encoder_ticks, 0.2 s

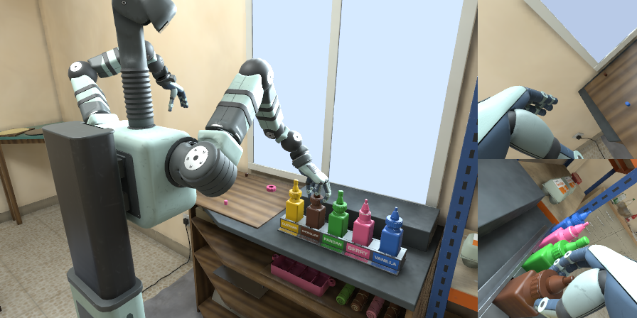R joints 135 -7 9 102 47 -33 79, 482 -281 147, 0 0 -100, -6 -100 0, 34, tips 12 15 104, 20 62 105, 5 61 105, -8 36 47. L joints 170 53 47 109 81 -17 -35, 441 332 393, 0 0 -100, -99 -17 0, 81, tips 13 10 103, 18 -89 104, 3 -89 105, -11 -90 102. Torso joints 701. Base. Camera -377 -681 593, 72 61 -32, 64 -77 -2
3581,1970,2155,3209,2580,1671,2942,34,12,15,104,20,62,105,5,61,105,-8,36,47,3981,2654,2588,3288,2972,1855,1650,81,13,10,103,18,-89,104,3,-89,105,-11,-90,102,701,0,0,2048

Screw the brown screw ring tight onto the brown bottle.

3492,1970,2136,3027,2679,1424,3071,19,17,50,91,18,44,100,5,44,99,-8,35,47,3981,2654,2588,3288,2972,1855,1650,81,13,10,103,18,-89,104,3,-89,105,-11,-90,102,702,0,0,2048
